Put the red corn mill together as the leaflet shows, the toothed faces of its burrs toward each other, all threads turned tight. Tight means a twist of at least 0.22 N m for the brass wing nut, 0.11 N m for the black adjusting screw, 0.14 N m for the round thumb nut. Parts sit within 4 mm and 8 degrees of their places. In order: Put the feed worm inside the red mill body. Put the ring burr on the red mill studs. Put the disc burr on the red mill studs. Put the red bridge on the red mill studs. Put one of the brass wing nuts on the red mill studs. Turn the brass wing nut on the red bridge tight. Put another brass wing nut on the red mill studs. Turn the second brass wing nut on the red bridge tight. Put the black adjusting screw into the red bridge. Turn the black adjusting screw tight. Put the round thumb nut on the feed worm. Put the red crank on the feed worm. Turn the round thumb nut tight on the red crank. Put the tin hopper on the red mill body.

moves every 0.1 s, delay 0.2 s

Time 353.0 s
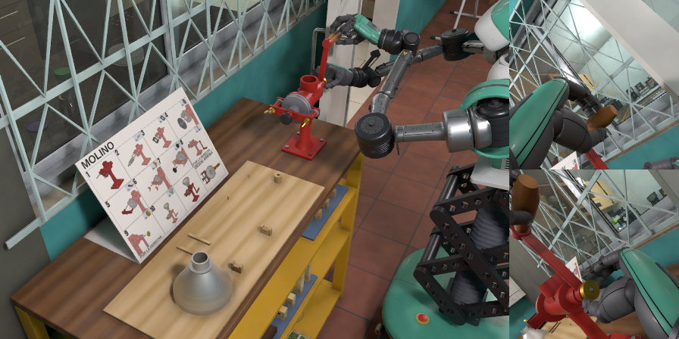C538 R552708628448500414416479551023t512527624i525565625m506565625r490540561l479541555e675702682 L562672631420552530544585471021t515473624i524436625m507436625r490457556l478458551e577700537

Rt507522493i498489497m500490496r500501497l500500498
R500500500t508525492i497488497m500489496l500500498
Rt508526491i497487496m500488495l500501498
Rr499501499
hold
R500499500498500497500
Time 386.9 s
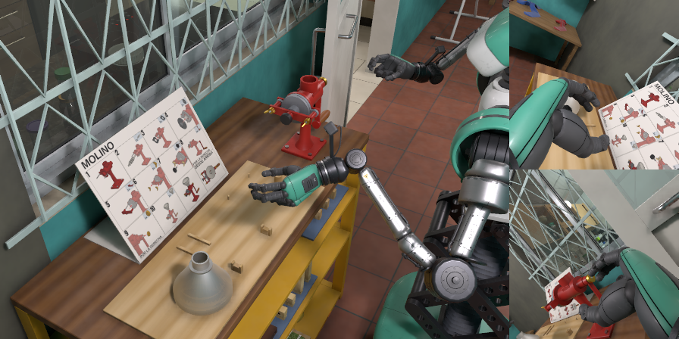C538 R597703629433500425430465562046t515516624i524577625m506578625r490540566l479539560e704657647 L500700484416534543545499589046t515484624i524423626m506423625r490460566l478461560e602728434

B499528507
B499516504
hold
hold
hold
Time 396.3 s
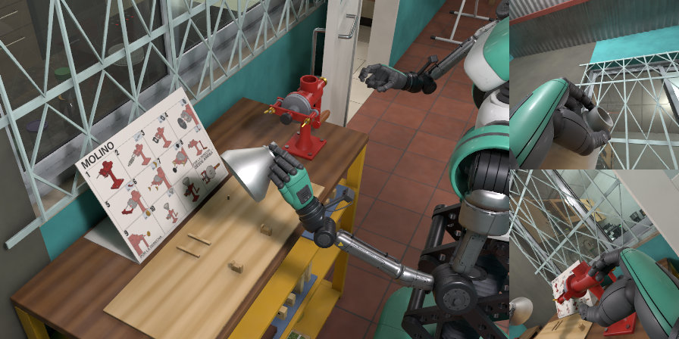C538 R590703617435500424429465561046t515516624i524577625m506578625r490540566l479539560e696657636 L512682503434470569496593537019t520478624i515432625m506455563r490457556l478459551e614750453

L519489544483488517500
L517490545482487517500
L516490545482487516500
L515491545481487515500t497459483
L514491546481487514500
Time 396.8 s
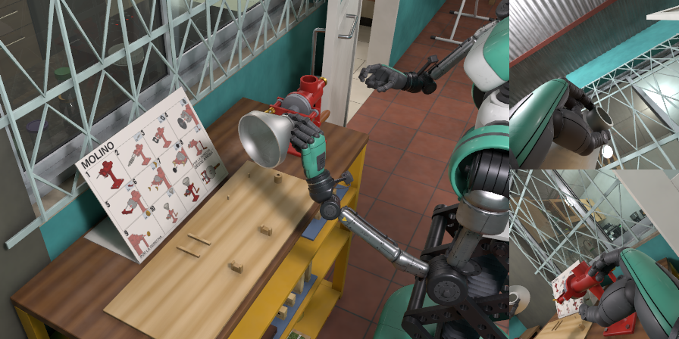C538 R590703617435500424429465561046t515516624i524577625m506578625r490540566l479539560e696657636 L521677523428469563466594507019t520478624i515432625m506455563r490457556l478459551e611751460

L512492546481487514500
L511493546481486514500
L510494546480486513500t496459483
L510495547480486513500
L509496547480486512500
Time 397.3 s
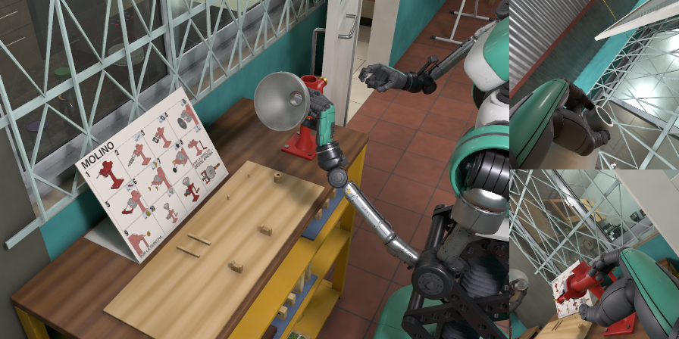C538 R590703617435500424429465561046t515516624i524577625m506578625r490540566l479539560e696657636 L528672548421469553447577465019t519478624i515432625m506455563r490457556l478459551e603749463

L508498547479486511500
L507499546479486510500
L506501545479485509500
L505504545479485508500
L505507544478485507500
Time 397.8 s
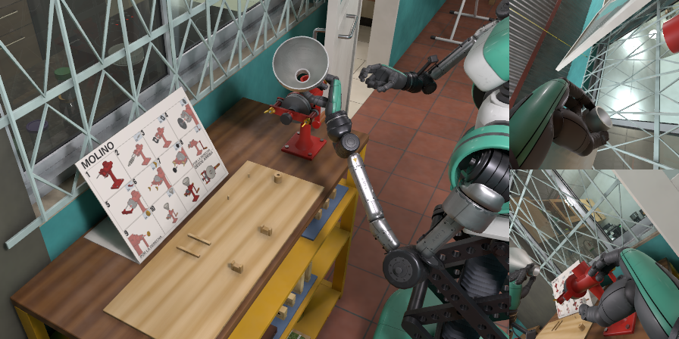C538 R590703617435500424429465561046t515516624i524577625m506578625r490540566l479539560e696657636 L533671572415469543447548430019t516478624i515431625m506455563r490457556l478459551e580736461

L505510543478486506500
L505513538479487504500
L504515532482489503500
L504516525488491501500
L504515520494494499500
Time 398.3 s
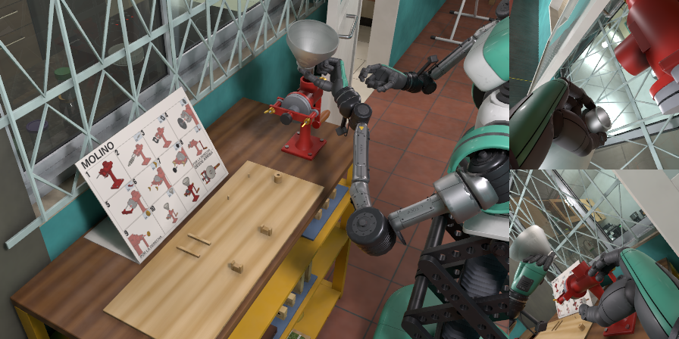C538 R590703617435500424429465561046t515516624i524577625m506578625r490540566l479539560e696657636 L536676591410472533462517409019t512477624i516431625m506455563r490457556l478459551e563717474

L505515516498496498500t508461484
L505514514499497498500
L505514513500497499500
L505513513500497499500t511461485
L504511510500497499500
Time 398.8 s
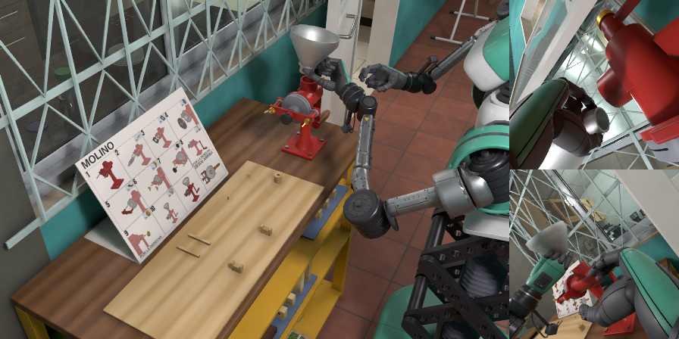C538 R590703617435500424429465561046t515516624i524577625m506578625r490540566l479539560e696657636 L539685601407475526471509405018t508477623i517431625m506455563r490457556l478459551e566720484

hold
hold
Lt509460484
hold
hold
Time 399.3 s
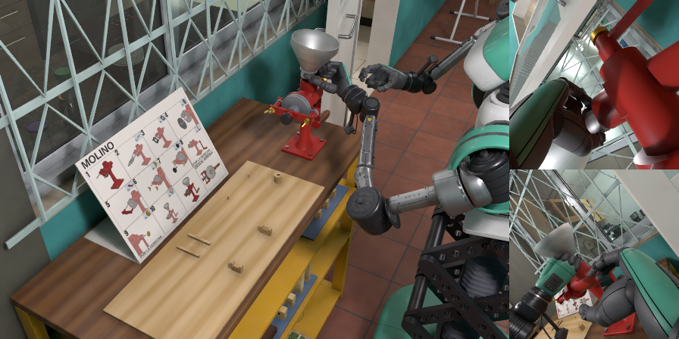C538 R590703617435500424429465561046t515516624i524577625m506578625r490540566l479539560e696657636 L539688603406476523474509404019t513478624i516431625m506455563r490457556l478459551e568721488

L502501501498500499500
L503503501497500499500
L504503502496500499500
L504503501497500499500
L504503501498500499500t501459483
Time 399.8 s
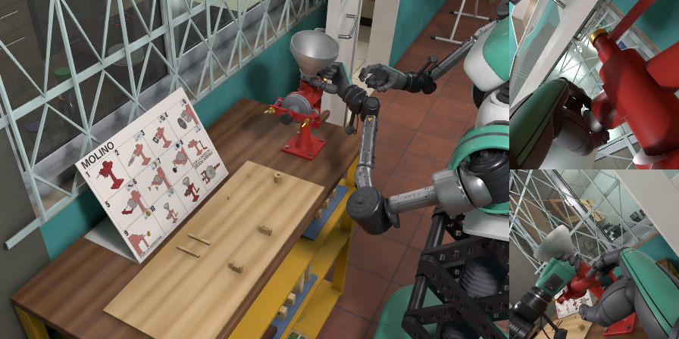C538 R590703617435500424429465561046t515516624i524577625m506578625r490540566l479539560e696657636 L540689604406477524474507404019t518478624i516432625m506455563r490457556l478459551e568721488

L502503500
L501502500499500499500
L500502500
L501501500500500499500
hold
